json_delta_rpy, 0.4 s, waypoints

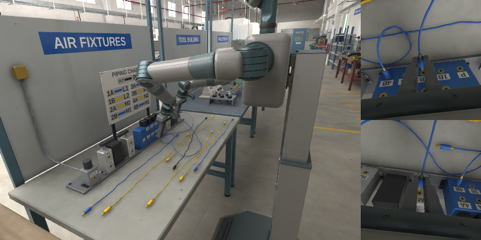R 657 -221 943, 35 -1 -94, 1 100 -1, 13. L 657 -4 889, 34 0 -94, -2 100 0, 13. Base. Camera -47 1017 1448, 44 -83 -35, -89 -45 -5

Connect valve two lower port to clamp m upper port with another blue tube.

{"right": {"position": {"x": 12.3, "y": 1.4, "z": -7.4}, "rotation": {"roll": 0.3, "pitch": -0.6, "yaw": 0.5}, "grip": 0.00}, "left": {"position": {"x": 11.5, "y": 0.0, "z": -9.3}, "rotation": {"roll": -0.2, "pitch": -0.3, "yaw": 0.0}, "grip": 0.00}, "base": {"forward": -0.1, "left": 0.0, "turn_left": 0.0}}
